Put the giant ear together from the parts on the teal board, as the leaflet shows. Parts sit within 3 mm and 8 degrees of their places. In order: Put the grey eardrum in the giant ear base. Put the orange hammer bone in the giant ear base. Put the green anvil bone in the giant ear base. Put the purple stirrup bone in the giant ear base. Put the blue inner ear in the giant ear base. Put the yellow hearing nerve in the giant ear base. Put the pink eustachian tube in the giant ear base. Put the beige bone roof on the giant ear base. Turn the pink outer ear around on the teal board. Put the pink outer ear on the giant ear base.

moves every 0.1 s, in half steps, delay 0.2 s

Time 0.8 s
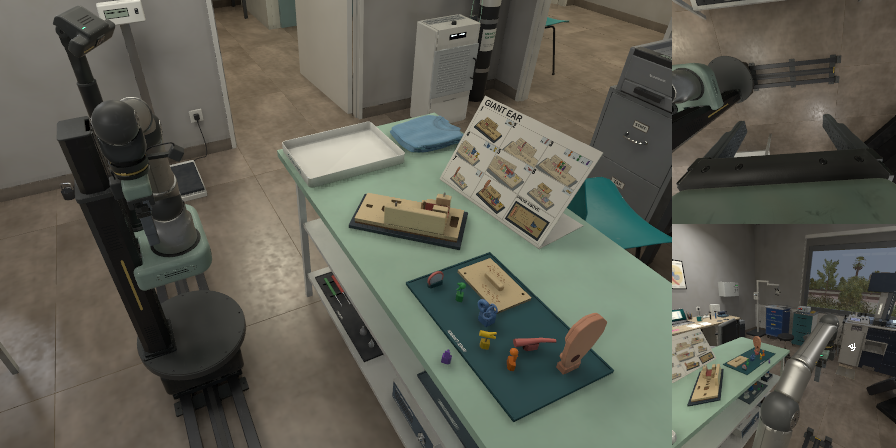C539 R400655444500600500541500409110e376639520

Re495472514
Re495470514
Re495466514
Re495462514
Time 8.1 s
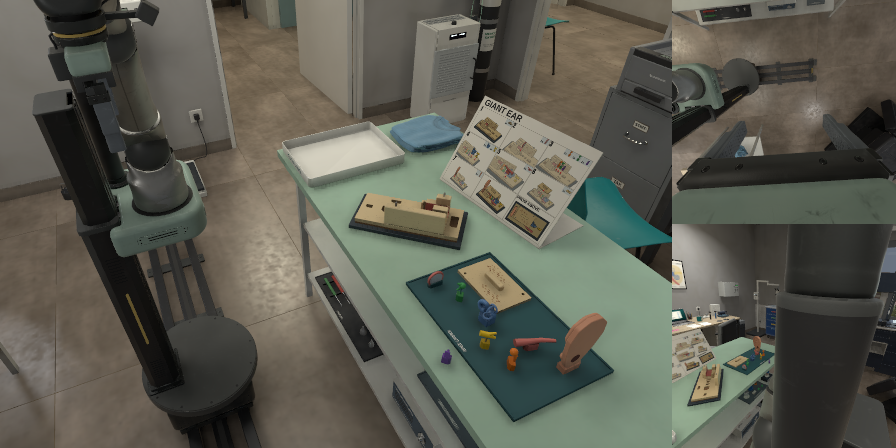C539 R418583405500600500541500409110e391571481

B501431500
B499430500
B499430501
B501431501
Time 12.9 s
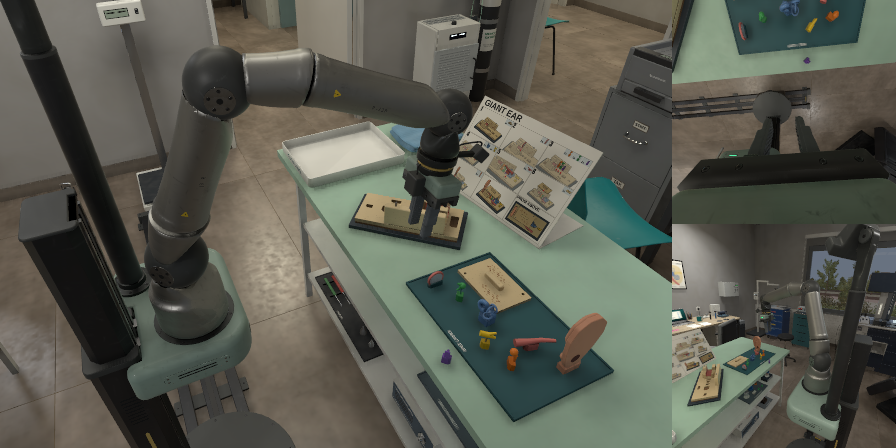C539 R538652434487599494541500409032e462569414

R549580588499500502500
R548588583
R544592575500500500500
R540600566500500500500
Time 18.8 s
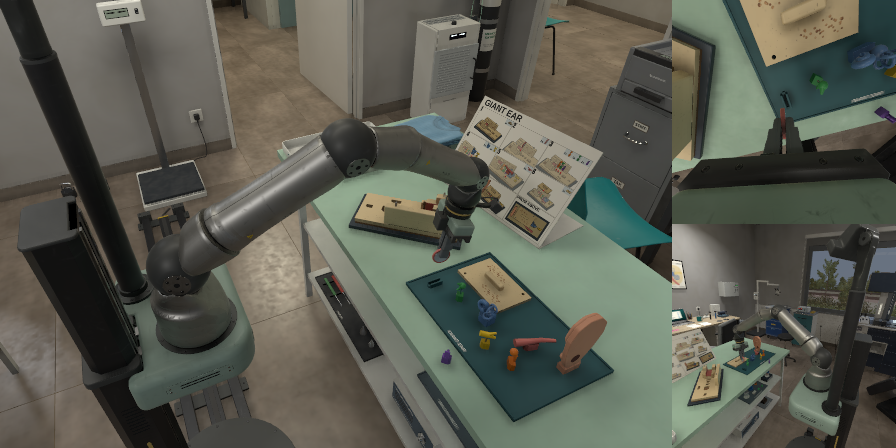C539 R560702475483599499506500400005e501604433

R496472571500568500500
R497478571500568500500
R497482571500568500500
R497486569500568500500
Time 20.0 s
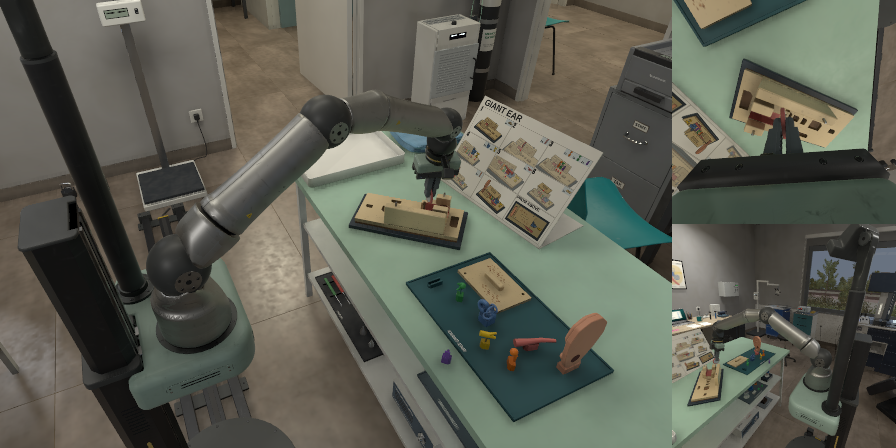C539 R558692520497599517401499489005e492605458

R498522542500544500500e487524536
R498528532502534500500
R501540518502520500500
R500548506500506500500
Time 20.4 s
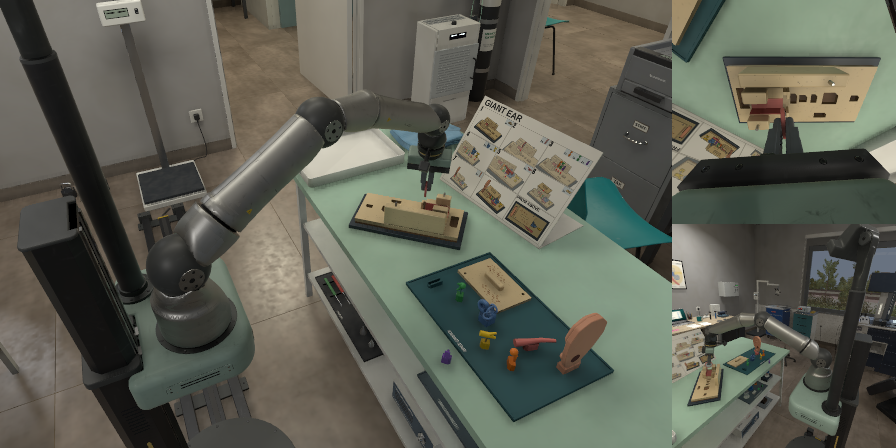C539 R558697532504598517405499530005e488612468

R500540500
R500524500
R500510500
hold
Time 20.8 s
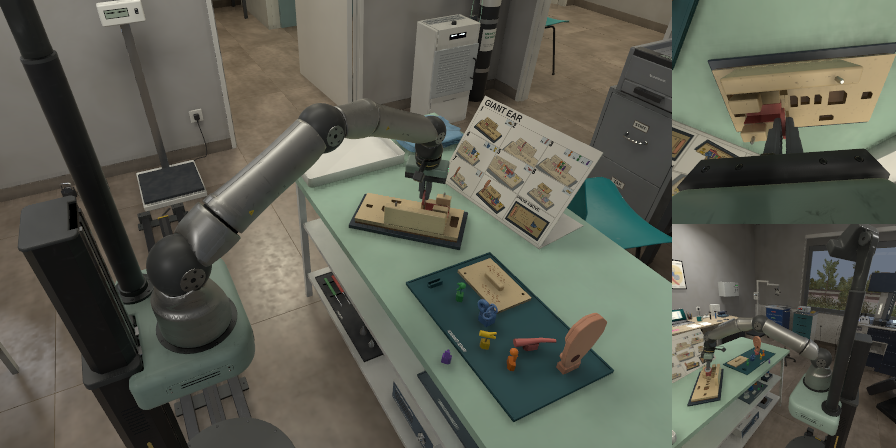C539 R558706533505598517405499532005e489616470

hold
hold
R500502498
R500508498500498498500
R502510500499498496500
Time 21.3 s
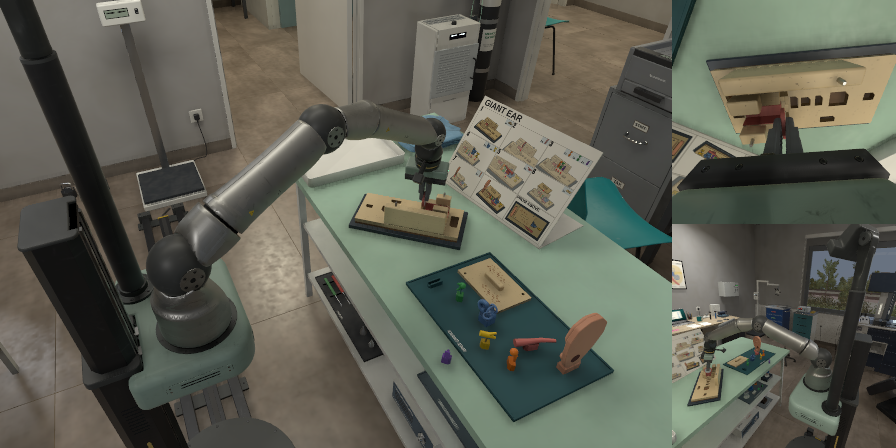C539 R558706533505598517405499532005e489616470

R502510500
R500510500
R500510500
R498512499
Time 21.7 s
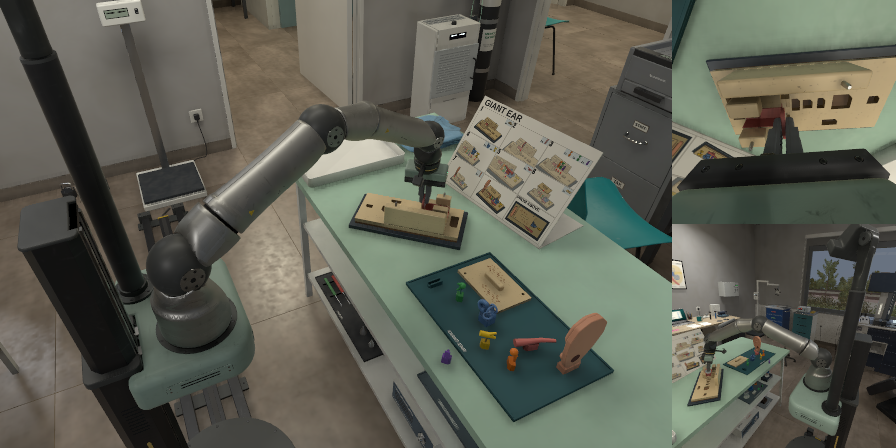C539 R558708533507598516405501532005e489616471

R500516498
R500500500
hold
hold
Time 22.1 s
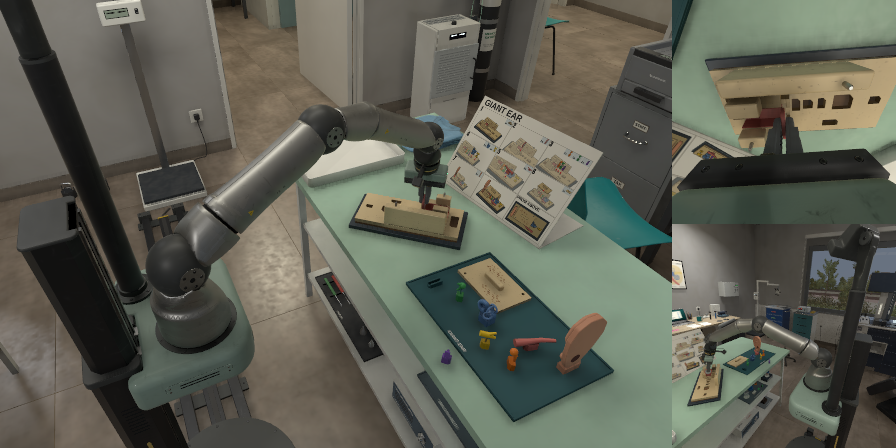C539 R558708533507598517405501531005e489616471

hold
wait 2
R498500499
R498496499500498500500
R498498499
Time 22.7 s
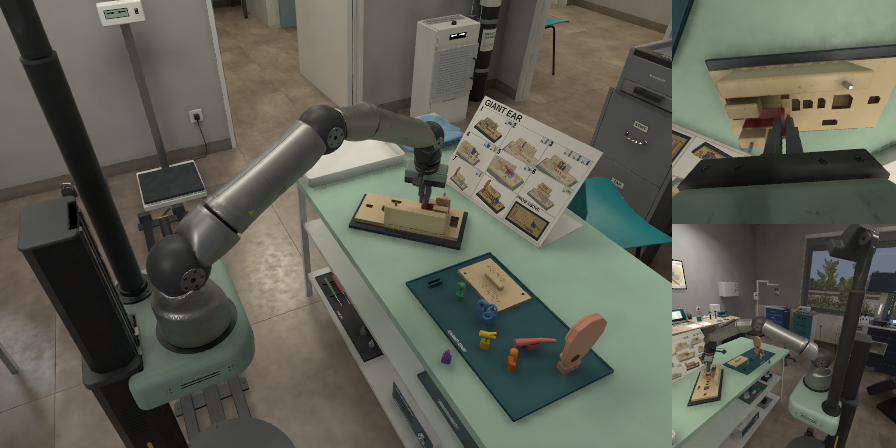C539 R558708533507598516405501532005e489616471

R500504500
R500510500
R500510500
R500510500
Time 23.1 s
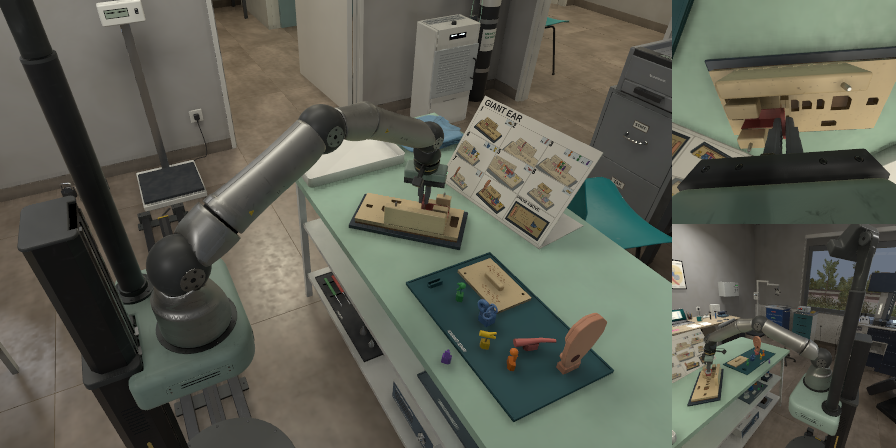C539 R558709533506598516405501531005e489617471

R500510500
R500510500
R500510500
R500510500
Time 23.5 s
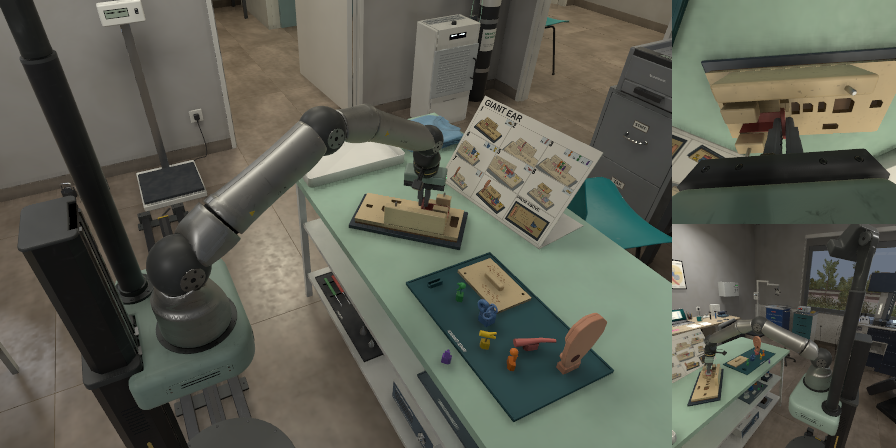C539 R558711533506598516405501531005e489617471

R500510500
R500512500
R500512500
R500510500
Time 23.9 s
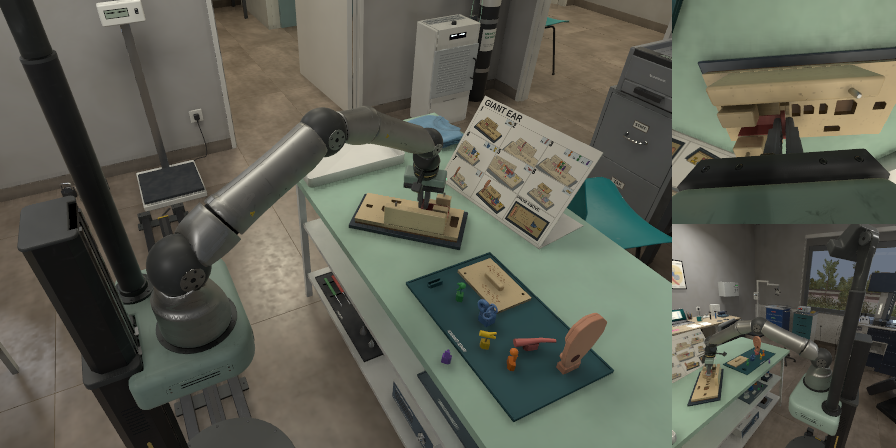C539 R558713533506598516405501531005e490619471

hold
R500500500
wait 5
R500500500500500500510
hold
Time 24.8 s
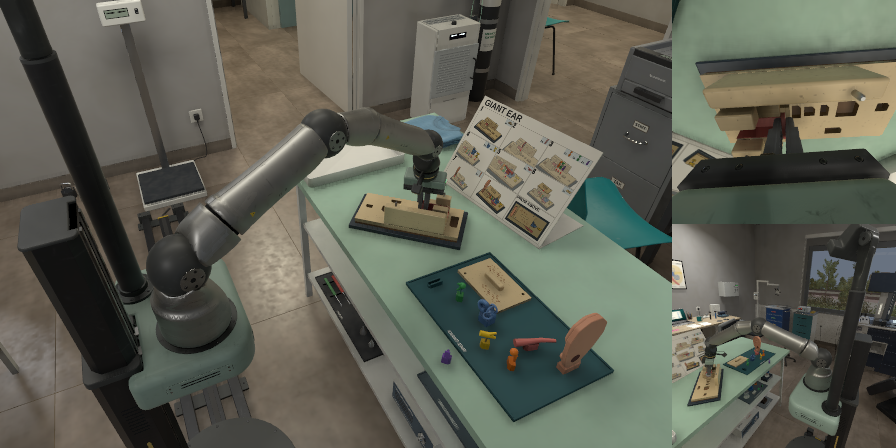C539 R558714533506598516405501531005e490619471

hold
hold
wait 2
R500486500
R501468498500498500521
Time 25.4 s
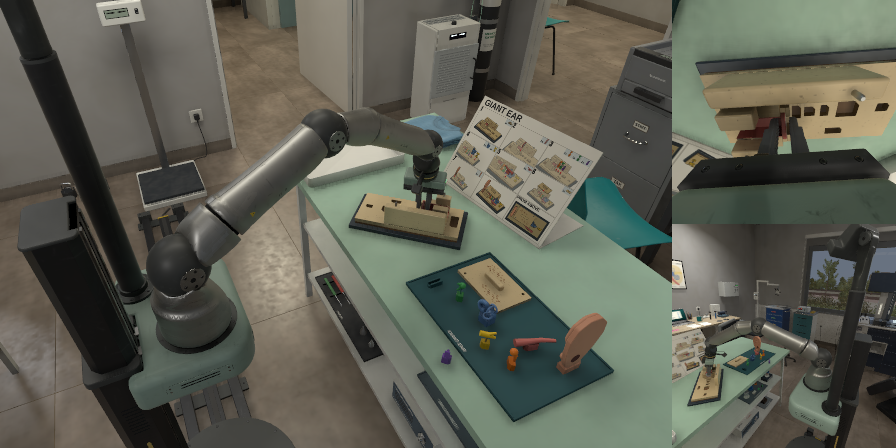C539 R558714533506598516405501531015e490619471

R501446489498496500500
R506434476498492500500
R514438443498478500500
R522450410496464501500
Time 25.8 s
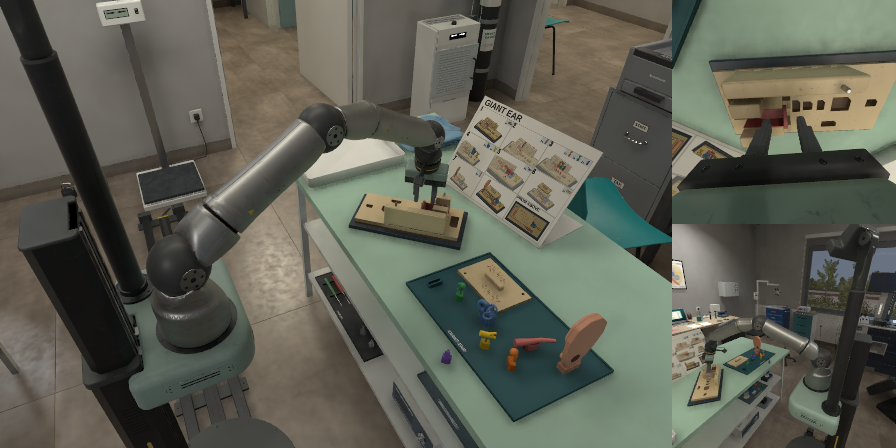C539 R558705531506599516404501529036e489615470

R529464387496458501500
R531476380496454501500
R532486376494452501500
R532492374494452500500
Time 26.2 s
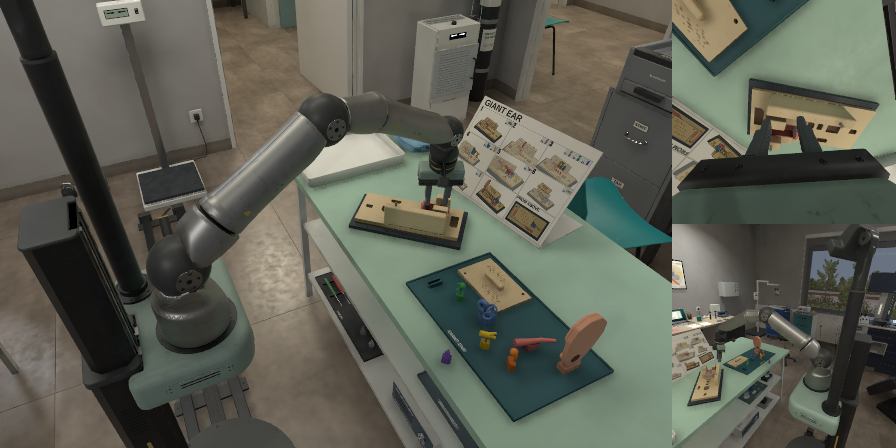C539 R563695510502599515400502501036e491605458

R532498374494452500500
R533502372494450500500e525494430
R534508374496450499500
R534508374496452499500
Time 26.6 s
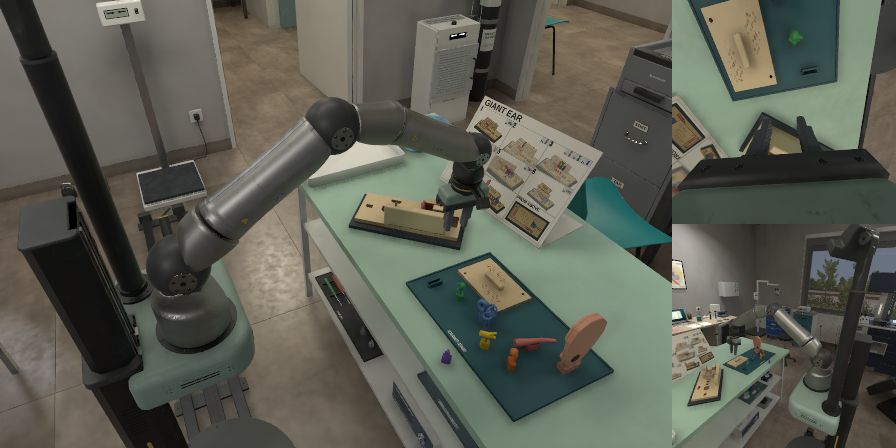C539 R571694478497600509409501459036e497600439

R532512376495452497500
R534516376495452497500
R534518374495452497500
R533520378497452497500
